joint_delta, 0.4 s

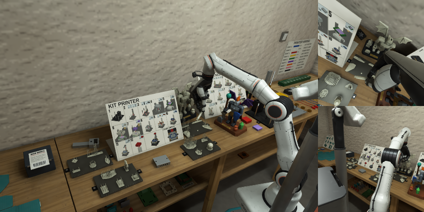R joints -30 21 60 -40 113 -19, 529 300 164, -49 -11 -87, 85 17 -50, 0, tips 23 52 176, 24 77 178, 9 64 89, -14 61 79, -31 59 72. Torso joints 246. Base. Camera -536 864 853, 83 -23 -51, -23 -97 6

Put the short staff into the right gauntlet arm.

R507481517590400389500t501515495i501486495m500500500r500500500l501500500 B500500500
